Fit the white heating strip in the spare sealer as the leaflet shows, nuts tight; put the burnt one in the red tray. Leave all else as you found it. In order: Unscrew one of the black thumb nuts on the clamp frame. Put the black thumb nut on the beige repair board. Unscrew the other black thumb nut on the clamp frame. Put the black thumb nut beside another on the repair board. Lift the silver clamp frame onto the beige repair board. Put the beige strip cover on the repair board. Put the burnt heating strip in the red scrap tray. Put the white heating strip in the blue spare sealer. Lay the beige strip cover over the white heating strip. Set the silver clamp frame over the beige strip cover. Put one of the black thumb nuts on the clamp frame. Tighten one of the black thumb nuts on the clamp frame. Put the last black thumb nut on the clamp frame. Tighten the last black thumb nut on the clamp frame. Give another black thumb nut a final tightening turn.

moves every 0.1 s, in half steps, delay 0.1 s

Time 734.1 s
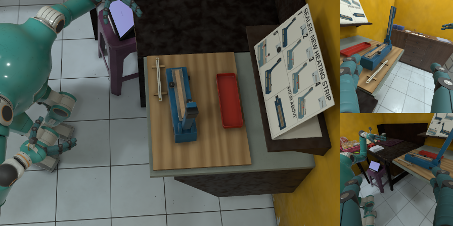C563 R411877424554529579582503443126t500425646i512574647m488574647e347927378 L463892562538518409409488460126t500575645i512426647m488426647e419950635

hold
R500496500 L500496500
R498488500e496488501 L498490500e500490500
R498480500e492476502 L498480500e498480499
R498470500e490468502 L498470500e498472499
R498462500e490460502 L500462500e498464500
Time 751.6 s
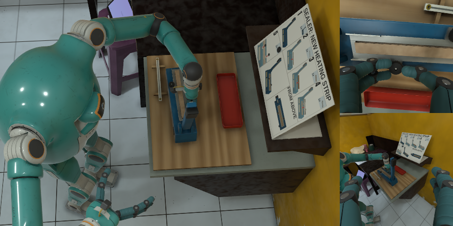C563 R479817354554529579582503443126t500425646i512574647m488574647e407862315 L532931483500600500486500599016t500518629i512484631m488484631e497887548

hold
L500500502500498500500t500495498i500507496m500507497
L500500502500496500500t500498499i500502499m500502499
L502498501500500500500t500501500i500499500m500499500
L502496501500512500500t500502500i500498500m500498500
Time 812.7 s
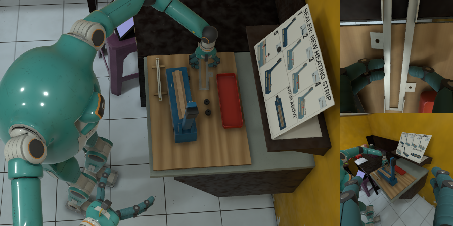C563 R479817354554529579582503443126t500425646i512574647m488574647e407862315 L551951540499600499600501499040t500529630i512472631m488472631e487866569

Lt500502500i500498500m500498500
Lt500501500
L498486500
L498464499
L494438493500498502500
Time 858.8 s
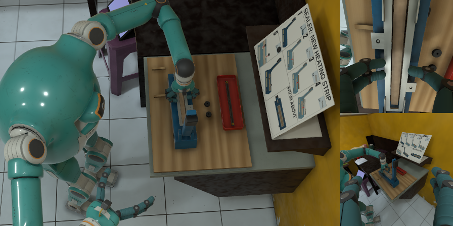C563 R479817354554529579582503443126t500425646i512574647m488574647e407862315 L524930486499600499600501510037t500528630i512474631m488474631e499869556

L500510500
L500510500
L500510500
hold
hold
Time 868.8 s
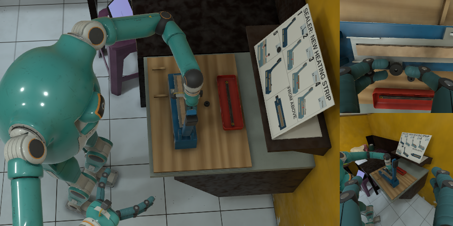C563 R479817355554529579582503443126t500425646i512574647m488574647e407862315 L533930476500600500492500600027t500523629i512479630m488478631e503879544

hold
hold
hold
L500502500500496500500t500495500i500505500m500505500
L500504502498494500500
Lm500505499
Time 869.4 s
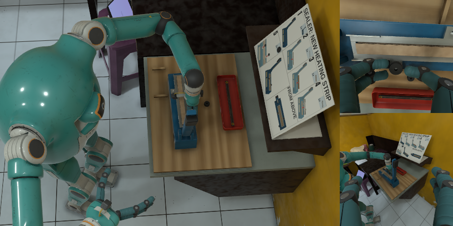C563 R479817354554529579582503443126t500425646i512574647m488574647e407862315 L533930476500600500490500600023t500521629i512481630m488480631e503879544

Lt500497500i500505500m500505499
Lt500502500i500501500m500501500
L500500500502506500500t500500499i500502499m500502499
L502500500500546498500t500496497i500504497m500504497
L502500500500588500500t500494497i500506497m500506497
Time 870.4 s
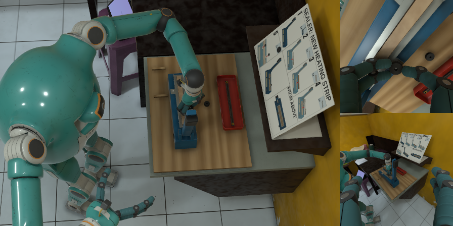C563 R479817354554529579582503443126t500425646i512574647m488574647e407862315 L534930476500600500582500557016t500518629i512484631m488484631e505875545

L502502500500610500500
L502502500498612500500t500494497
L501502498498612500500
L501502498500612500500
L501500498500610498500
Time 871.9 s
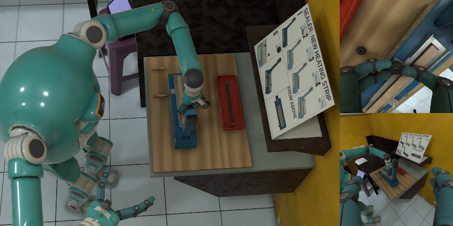C563 R479817355554529579582503443126t500425646i512574647m488574647e407862315 L533930476500600500418500443016t500518629i512484631m488484631e507865545

L498500499500612500500
L498502499500612500500
L498500500500612500500
L498500500499612502500
L498502500500610502500
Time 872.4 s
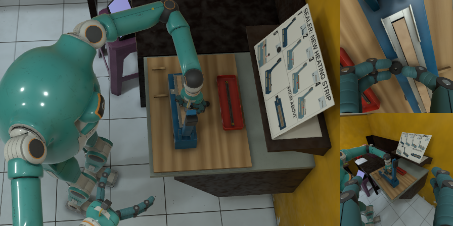C563 R479817355554529579582503443126t500425646i512574647m488574647e407862315 L533930476500600500410500543016t500518629i512484631m488484631e507862545

L498500500500604500500
L498500500500566500500
hold
hold
L496500501500500500500
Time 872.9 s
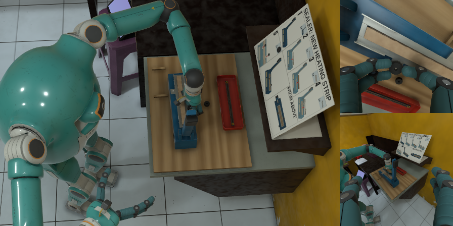C563 R479817354554529579582503443126t500425646i512574647m488574647e407862315 L533930476500600500450501587016t500518629i512484631m488484631e508861545

hold
Lt500496498i500506497m500505497
L498500500500502502500t500499499i500502499m500502499
Lt500501500i500499500m500499500
L498498500500500500500t500502500i500498500m500498500
L498496500500490500500t500504500i500496500m500496500
L498496500500450500500
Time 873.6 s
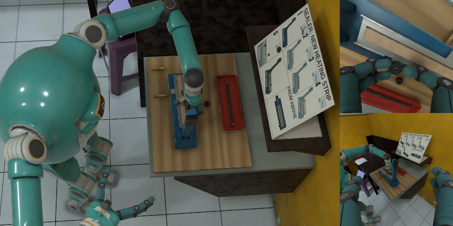C563 R479817355554529579582503443126t500425646i512574647m488574647e407862315 L533930476500600499451500587019t500519629i512483631m488483631e508861546

L500496498500410500500t500502500e500498500
L500498498500394500500m500498500
L500500500502390500500t500500501
L500502498502390500500
L501500498500390500500
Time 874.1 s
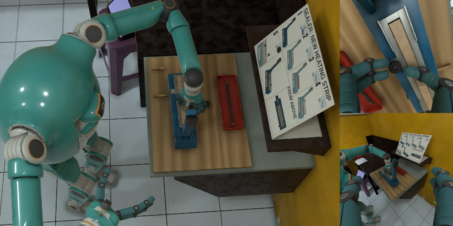C563 R479817355554529579582503443126t500425646i512574647m488574647e407862315 L533929476500600500404500529025t500522629i512480631m488480631e508861546

L500500500500390500500
L500500500500390500500
L500500498500390500500
L501500498500390500500
L502500500500392500500
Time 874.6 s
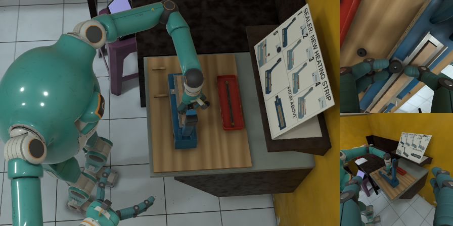C563 R479817355554529579582503443126t500425646i512574647m488574647e407862315 L533929475500600500427500432025t500522630i512480631m488479631e507864545

L502500500500390500500
L502500500500390500500
L500502500500390500500
L500500500500390500500e500504500
L500500500500390500500
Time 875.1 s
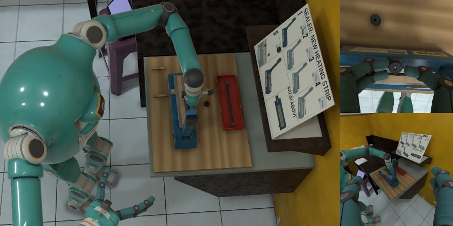C563 R479817354554529579582503443126t500425646i512574647m488574647e407862315 L533930475500600499521499402025t500522630i512480631m488479631e506867545

L502500501500390500500
L502500501500390502500
L500502500500390502500
L500502500500390500500
L500500502502390500500
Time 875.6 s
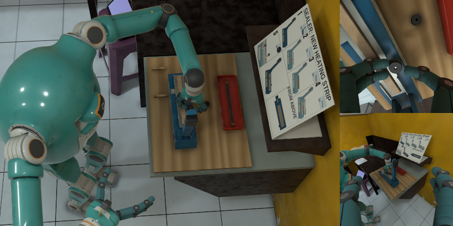C563 R479817355554529579582503443126t500425646i512574647m488574647e407862315 L534930475500600499595500468025t500522630i512480631m488479631e506870545

L500500502500392500500
L500500500500390500500
L498500500500390500500
L499500502500390500500
L500500502500390502500
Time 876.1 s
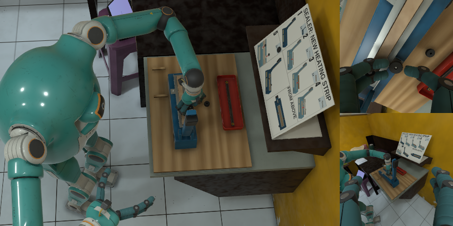C563 R479817355554529579582503443126t500425646i512574647m488574647e407862315 L534930476500600500575500566025t500522630i512480631m488479631e505874545

L500502500500390502500
L500502500500398500500
L498502500500436500500
L498500500
hold
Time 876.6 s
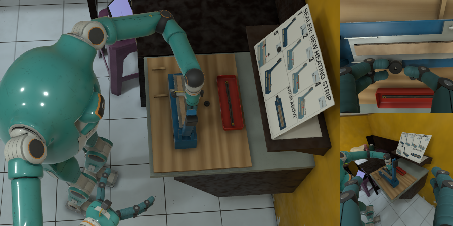C563 R479817354554529579582503443126t500425646i512574647m488574647e407862315 L533930476500600499496501600025t500522630i512480631m488479631e504878545

hold
L500502500500498500500t500495500i500505500m500505500
L500502500502494500500
L500502500t500495500i500505500m500506500
L502500500500506500500t500499500i500505500m500506500
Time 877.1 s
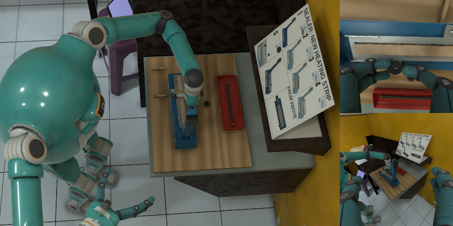C563 R479817355554529579582503443126t500425646i512574647m488574647e407862315 L533930476500600500492500600018t500518630i512483631m488483631e504878544

L502500500500546500500t500501499i500502499m500501499
L502502500500588500500t500497497i500504497m500503497
L500502502500606500500t500494496i500506496m500504496
L502500501500610500500t500493496
L502500500500610500500t500493497i500508497m500506498
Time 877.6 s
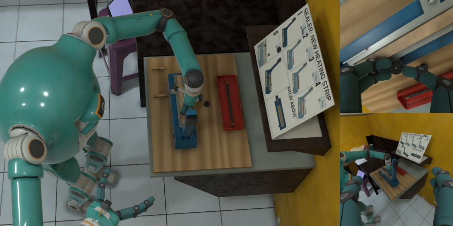C563 R479817354554529579582503443126t500425646i512574647m488574647e407862315 L533930476500600500554500584016t500518628i512484631m488484630e504876545

L502500500500610500500
L502500500500612500500
L502500500500610500500i500508496
L502500500500610500500
L501500498500612500500
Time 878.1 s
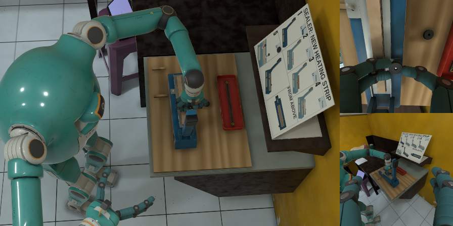C563 R479817354554529579582503443126t500425646i512574647m488574647e407862315 L534930475500600500600500496016t500517629i512484631m488484631e506872545

L501500498498610500500
L501500498498610500500
L500500498500610500500
L500500498500610498500
L500500498498610500500
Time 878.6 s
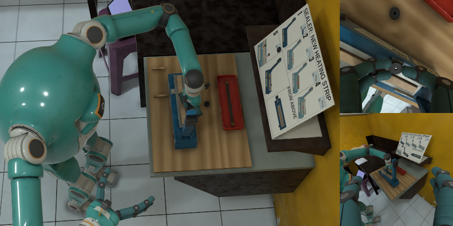C563 R479817355554529579582503443126t500425646i512574647m488574647e407862315 L533930475500600500547500412016t500517629i512484631m488484631e507868545

L500500498500612500500
L500500498500612500500
L500500498500612500500
L498500499498610500500
L498500499498610500500
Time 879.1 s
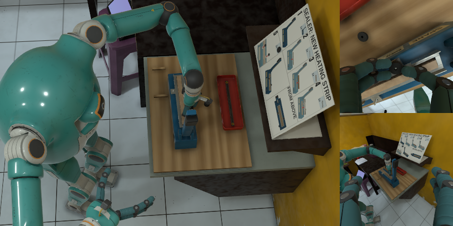C563 R479817355554529579582503443126t500425646i512574647m488574647e407862315 L533930475500600500447500415016t500517629i512484631m488484631e507865545

L498500499500610500500
L498500499500610500500
L498500499500612500500
L498500500500612502500
L498500500500610502500e502484500
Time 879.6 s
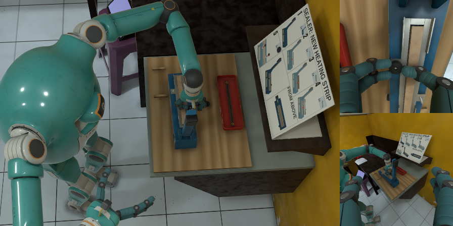C563 R479817355554529579582503443126t500425646i512574647m488574647e407862315 L533930476501600500400501503016t500517629i512484631m488484631e507863545

L498500500500610500500
L498500500500610500500
L498500500500604502500
L498500500500566502500t500494498i500509495m500506497
hold
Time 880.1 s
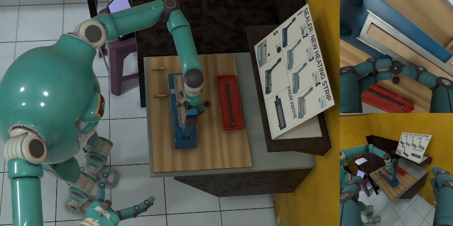C563 R479817354554529579582503443126t500425646i512574647m488574647e407862315 L533930476500600500447500585016t500517629i512484631m488484631e508860545

hold
L498500500500500500500
hold
Lt500496498i500507496m500505497
L498500500500502500500t500499499i500502498m500502499
L498500500500504500500t500501500i500499500m500499500
L498498500500500500500t500502500i500498500m500498500
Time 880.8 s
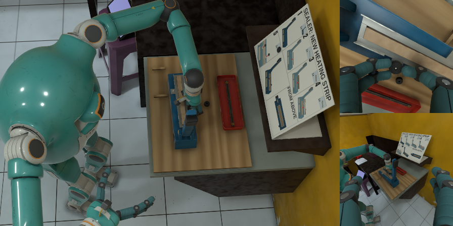C563 R479817354554529579582503443126t500425646i512574647m488574647e407862315 L533930476500600500452500588016t500518629i512484631m488484631e508860545

L498496500500488500500t500504500i500496500m500496500
L500496498500450500500i500496500m500496500
L500496498500412500500
L500498500500394500500
L500500500500390500500
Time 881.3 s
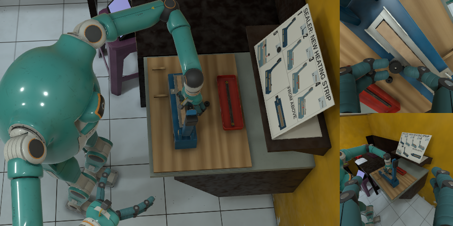C563 R479817354554529579582503443126t500425646i512574647m488574647e407862315 L533929476500600500418500557025t500521629i512479631m488480631e508860545

L500500498500390500500
L500500498500390500500
L500502500500390500500
L502500500500390500500
L501500498500390500500
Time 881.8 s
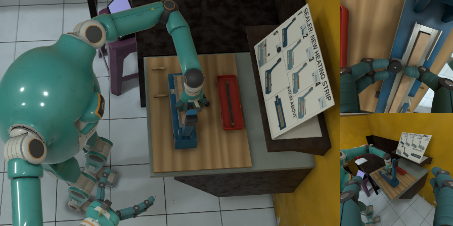C563 R479817354554529579582503443126t500425646i512574647m488574647e407862315 L533930475500600500409500459025t500521629i512479631m488479631e507863545

L500500498502390500500
L500500498502392500500e501502498
L502500500500390500500
L502500501500390500500
L500500502500390500500
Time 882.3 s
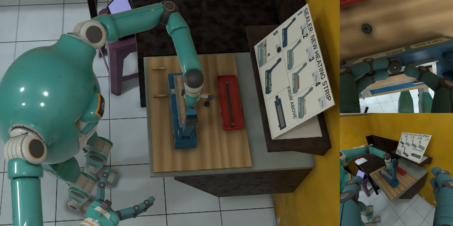C563 R479817354554529579582503443126t500425646i512574647m488574647e407862315 L533929475500600500490500401025t500521629i512479631m488479631e507865545

L502500500500390500500
L502502500500390500500
L502500500502390500500
L500500500502390500500
L500500500500390500500
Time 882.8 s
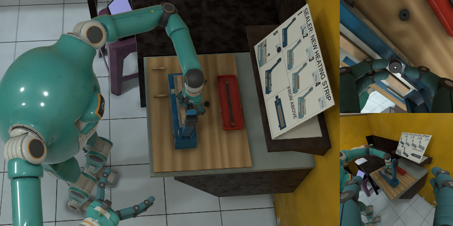C563 R479817355554529579582503443126t500425646i512574647m488574647e407862315 L534929475500600500580500440025t500521629i512479631m488479631e507868545

L500500502500390500500
L500500502500390500500
L500500502500390500500
L500500502500390500500
L500500500500390500500
